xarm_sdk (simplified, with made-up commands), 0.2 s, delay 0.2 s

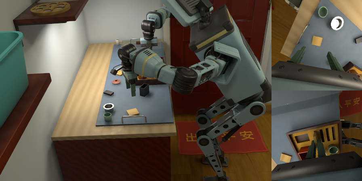R 489 -149 89, 0 0 -100, -99 -15 0, 8. L 507 418 155, 0 0 -100, 49 -87 0, 73. Base. Camera 204 1681 931, 18 -84 -52, -98 -17 -7
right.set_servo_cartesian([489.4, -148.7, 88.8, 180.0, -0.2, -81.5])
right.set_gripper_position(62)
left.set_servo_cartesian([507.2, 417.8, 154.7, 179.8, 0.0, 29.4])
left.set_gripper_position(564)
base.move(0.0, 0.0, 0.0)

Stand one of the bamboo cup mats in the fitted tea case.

right.set_servo_cartesian([489.3, -148.9, 78.3, 180.2, -0.1, -81.5])
right.set_gripper_position(0)
left.set_servo_cartesian([507.2, 417.6, 154.8, 179.7, 0.0, 29.4])
